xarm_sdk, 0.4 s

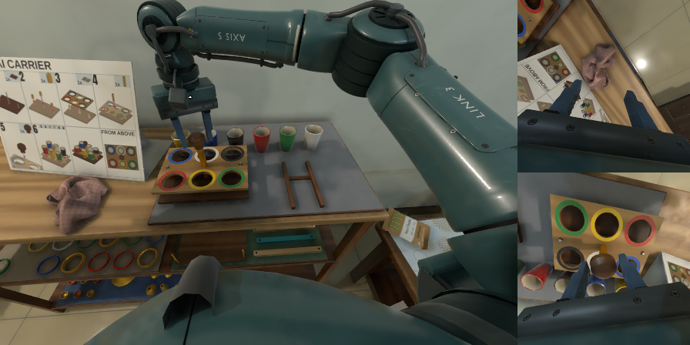R 498 29 947, 1 1 -100, -22 98 1, 48. L 444 367 1036, 12 -6 -99, -48 87 -11, 70. Base. Head -14 46. Camera 108 -20 1211, 67 -17 -72, -25 -97 0
right.set_servo_cartesian([497.7, 28.8, 946.8, 179.4, 0.6, -167.3])
right.set_gripper_position(373)
left.set_servo_cartesian([443.7, 366.9, 1036.2, -173.7, 4.2, -150.7])
left.set_gripper_position(544)
base.move(0.0, 0.0, 0.0)
head.move(-14.2, 45.9)

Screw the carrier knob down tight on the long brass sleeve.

right.set_servo_cartesian([497.6, 28.8, 947.0, 180.0, 0.5, -134.6])
right.set_gripper_position(69)
left.set_servo_cartesian([443.9, 366.9, 1036.0, -173.7, 4.2, -150.7])
base.move(0.0, -0.1, 0.0)
